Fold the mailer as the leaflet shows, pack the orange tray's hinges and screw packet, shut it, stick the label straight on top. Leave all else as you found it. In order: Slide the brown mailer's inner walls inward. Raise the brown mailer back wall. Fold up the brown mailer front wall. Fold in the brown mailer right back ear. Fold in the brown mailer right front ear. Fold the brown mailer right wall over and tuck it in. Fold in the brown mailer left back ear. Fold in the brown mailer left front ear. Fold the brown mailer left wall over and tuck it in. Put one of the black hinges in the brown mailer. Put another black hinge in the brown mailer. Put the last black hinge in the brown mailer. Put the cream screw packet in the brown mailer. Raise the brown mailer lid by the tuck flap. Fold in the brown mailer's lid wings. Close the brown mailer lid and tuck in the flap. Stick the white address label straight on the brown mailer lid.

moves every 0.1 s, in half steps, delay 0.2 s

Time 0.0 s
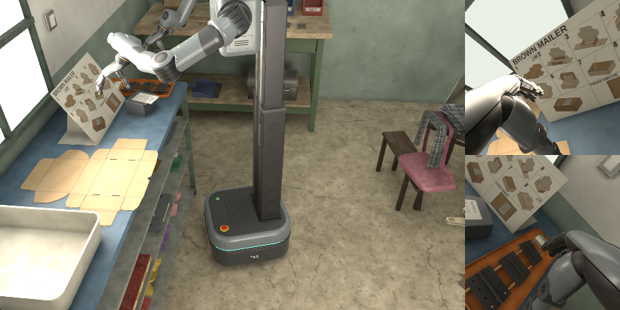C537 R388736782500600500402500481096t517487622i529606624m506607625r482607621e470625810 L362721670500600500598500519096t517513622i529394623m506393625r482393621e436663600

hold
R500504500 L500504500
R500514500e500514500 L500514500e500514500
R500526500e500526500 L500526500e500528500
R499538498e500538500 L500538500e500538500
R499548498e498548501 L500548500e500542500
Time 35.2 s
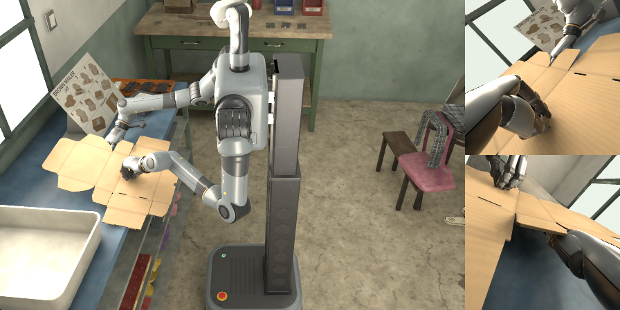C537 R360787628485593466463463415026t558603574i533639601m506653601r478644597e457727663 L391774583470594518580535452000t516459623i524448625m506449624r487449621e494745507

R496498501t501500500i500504496
hold
Ri500503496
Rt501500500i500501499
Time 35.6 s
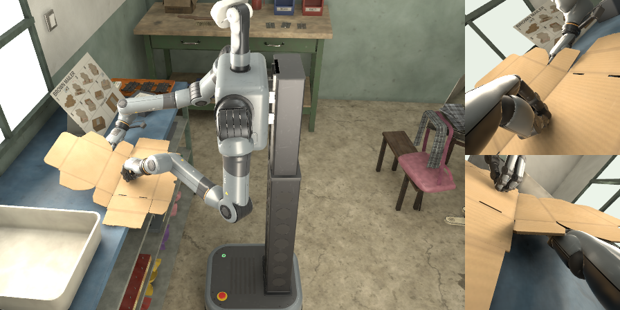C537 R360788628485593466463463415027t558603574i533640600m506653601r478644597e457727663 L392776583470594518580535452000t515454621i524449625m506449624r487449621e495745508

Rt501499500i500501498
Rt502499500i500501498
R494494495499498496500t498501500
R478482474503494486500t497502500i500501499
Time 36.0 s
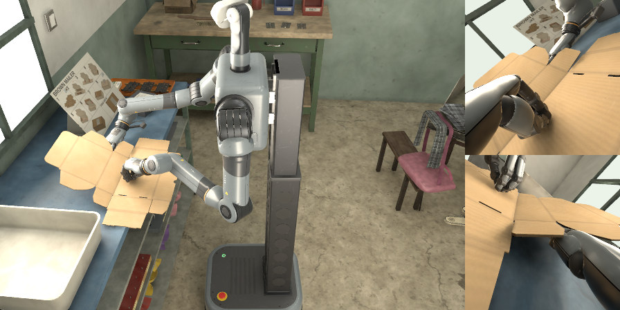C537 R360787628485593466463463415029t558603574i533643596m506653601r478644597e457727663 L392776583469594518580535452000t515454621i524449625m506449624r487449621e495745508

R469466458505492479500t500500499i500502497 L498524501
R482444466506492477500i500501498 L500526500
R507430486505492479500e486474522 L502520499501500497500
R523424499505492482500t501500500i500500499
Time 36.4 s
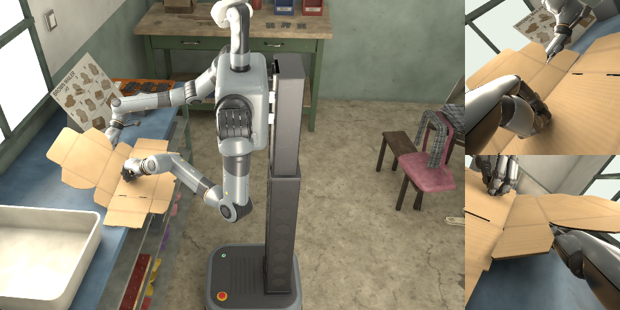C537 R356784624493594468463468413027t556604574i533642598m506653601r478644597e450723660 L392777583470594517580535452000t515454621i524449625m506449624r487449621e495745508

R537430501505494482500t503499500i500500499 Lt505478489
R548438499505494482500i500500499
R554448497504492485500t502499500i500504495
R563464496504492488500t501500500
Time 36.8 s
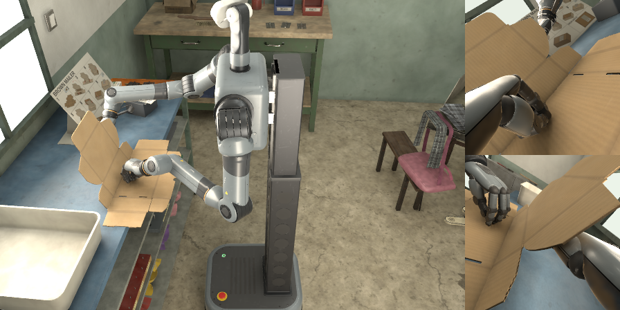C537 R361768622509596472464477410026t557603574i533639601m506653601r478644597e450719666 L392777583470594518580535452000t515453621i524449625m506449624r487449621e495745508

R558482497505494489500
R530500499
R493512500498500501500t503499500
R456522503496504508500
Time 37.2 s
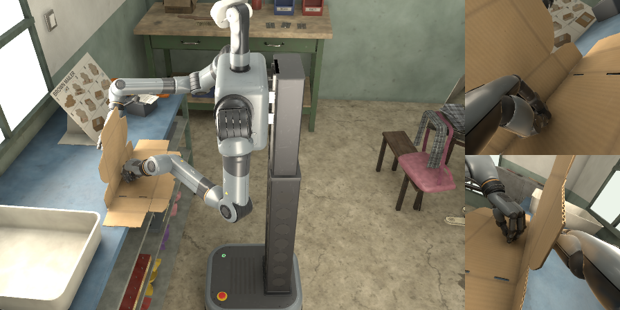C537 R375760621519595477467484407026t557604574i533640600m506653601r478644597e457719673 L392777583470594518580535452000t515453621i524449625m506449624r487449621e495745508

R433530504495506511500t503499500
R435542503495506513500t503499500
R446554503496506515500
R458564502497506517500t503499499
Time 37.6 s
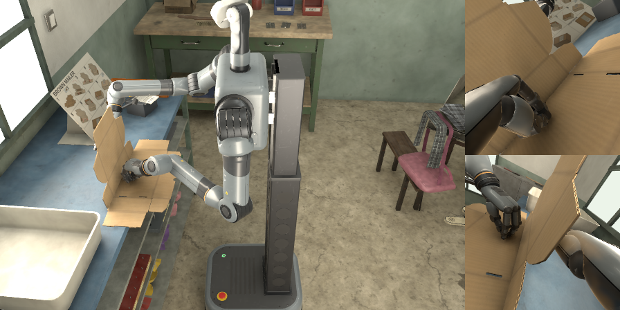C537 R366764622514595473465479409027t559603574i533640600m506653601r478644597e451719667 L392777583470594518580535452000t515453621i524449625m506449624r487449621e495745508

R465572502495506518500t502499500
R467576501495506518500t499500500
R471568500497506517500
R483538500
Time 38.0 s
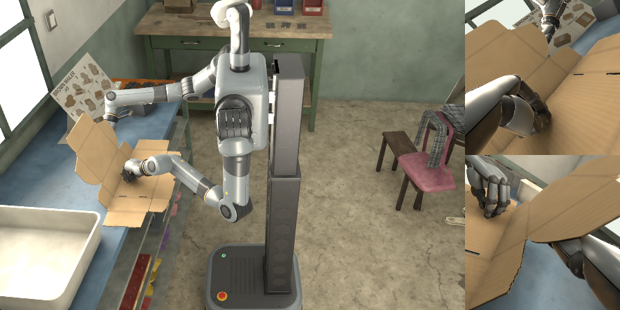C537 R357779622502595469464472411028t561602574i533640600m506653601r478644597e446720659 L392777583470594518580535452000t515453621i524449625m506448624r487449621e495745508

hold
hold
R498502501
hold
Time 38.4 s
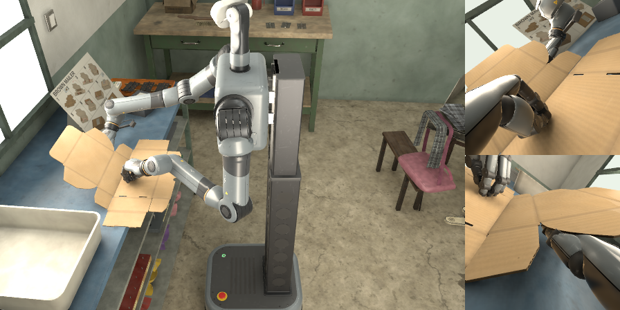C537 R354785622496595468463469412028t559603574i533640600m506653601r478644597e445720657 L392777583470594518580535452000t515453621i524449625m506448624r487449621e495745508

L499504496t505480490i499516492m500508496r500499500
L498472489t503497498i500502498m500496500r499491501
Rt499501500 L498444475498498497500t501522503i502480501m500479502r498480501
L499454445495498489500t500531503i503472501m500467502r497469500
L499478416490496482500t500534503i502476501m500475500r498477499
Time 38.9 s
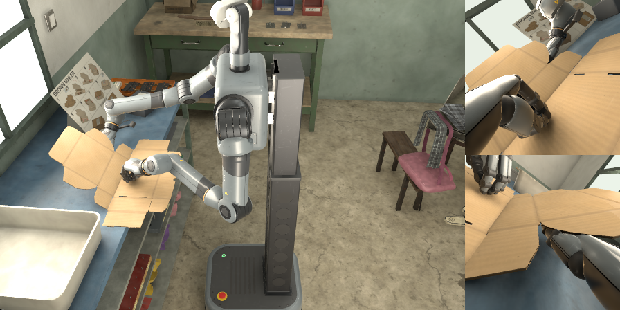C537 R354786622496595468463469412028t559602574i533640600m506653601r478644597e445720657 L391775582471594517581534452000t515454621i524448625m506448624r487446621e495745507

L496492406490496482500t501522500i502483499m500485498
L494496402490496482500r500495499
L496496401489498481500
L497496403489498481500
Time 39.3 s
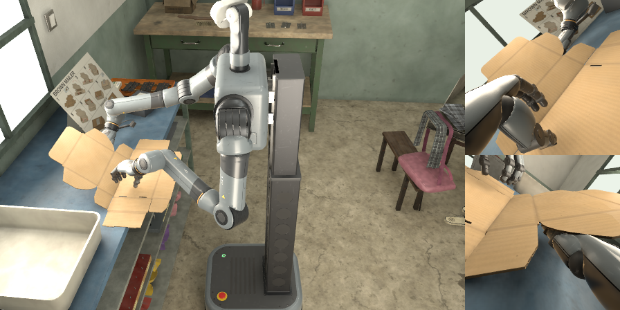C537 R354786622496595468463469412027t559603574i533640600m506653601r478644597e445720657 L391769566480597512585523453051t516487624i527420625m506418625r484418621e492742496

L494496402489496481500
R500500500 L493502404490496482500
L485516411492498488500
L480530424496498493500
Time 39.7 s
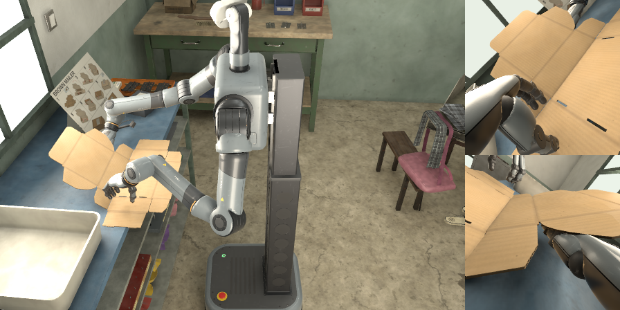C537 R354786622496595468463469412027t559603574i533640600m506653601r478644597e445720657 L391768543494600504588507453059t517491623i527416625m506415624r484415621e489736483

L486534454
L494536480
L499534496
L500530500
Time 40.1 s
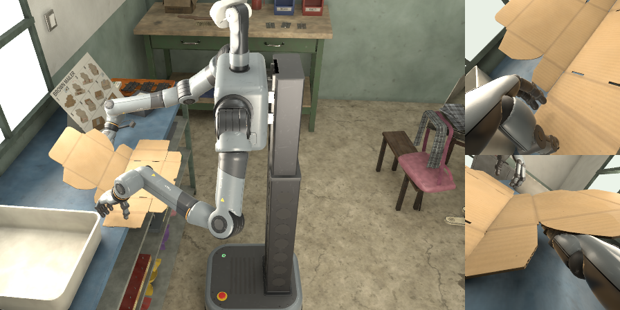C537 R353786622496595468463469412027t559603574i533640600m506653601r478644597e445720657 L388773528500600501589500454059t517491623i527416625m506415624r484415621e489732477

hold
L503518501
R497502499
Lt500498501
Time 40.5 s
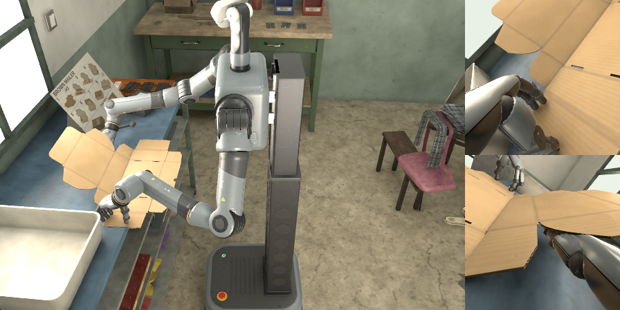C537 R354785622495595468463469412027t559603574i533640600m506653601r478644597e445720656 L387777527500600500589500455060t517492623i527415625m506415624r484415621e489733478

R502492499 L503520498t500497501
R512466499501500494500 L503528501
R524444500504500488500 L503534501m500499501
R528436498504498485500
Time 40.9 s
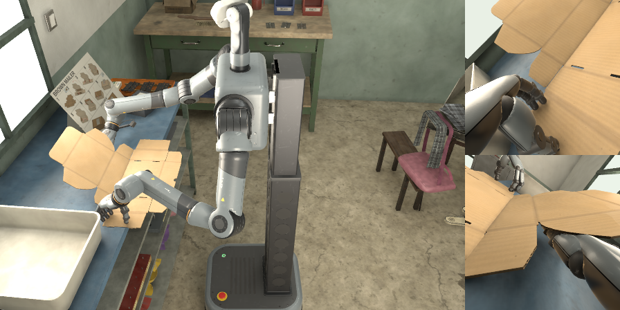C537 R355784622496595468463469412027t559603574i533640600m506653601r478644597e447721659 L387777527500600500589500455060t517493624i527416625m506416624r484415621e488733478

R529438497504496485500 Lt501495500
R531442496503494483500e515488536 Li500498500
R537446497503492483500 Lt501494500
R544452497503492486500t501499500 L505534497m500498501
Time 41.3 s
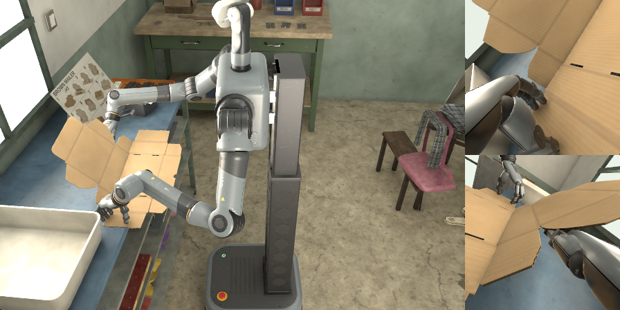C537 R362770622506596472462476411026t557604574i533640600m506653601r478644597e452720667 L387777527500600500589500455060t516494623i527417624m506416624r484415621e488733478

R550460495503494486500 Lt502493501i500497501
R558476492504494488500 Lt502493501
R564494491506492491500t504498500 Lt502492501m500498501
R566510491506492491500 Lt503492501m500498501
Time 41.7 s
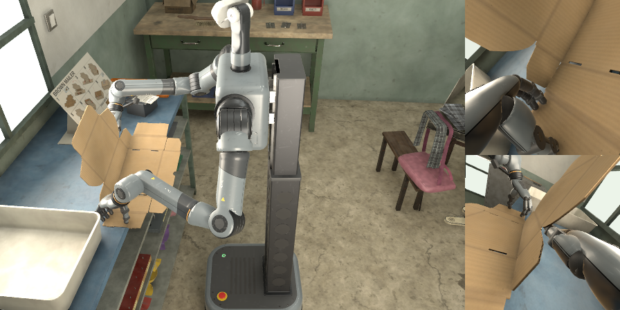C537 R372760622516595475464482409026t555604574i533640600m506653601r478644597e456719672 L387777527500600500589500454061t516493623i527416625m506416624r484415621e488733478

R565520490506492491500t506498500
R560528488509492492500t507498500i500500499 Lt503495500m500500501
R553536488509492492500t507498500 Lt502493500i500502500m500502500
R545548489509490489500i500500499 Lt502490499i500504499m500503499
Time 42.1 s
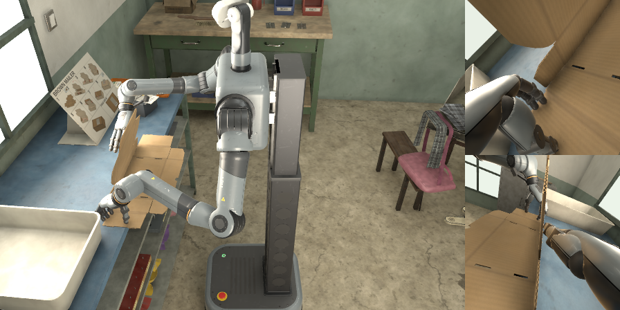C537 R388761621523595480467488406027t556603574i533640600m506653601r478644597e466721678 L387777528500600500589500454060t515492624i527416625m506415625r484415621e488733478

R537554490510490490500t502499500i501504495 Lt502491500
R526544492512492497500t499501500 Lm500502500
R518530495513494501500t496502500i501504494 Lt502492500i500503500
R511520495i500502497 Lt502494500i500502500m500499500
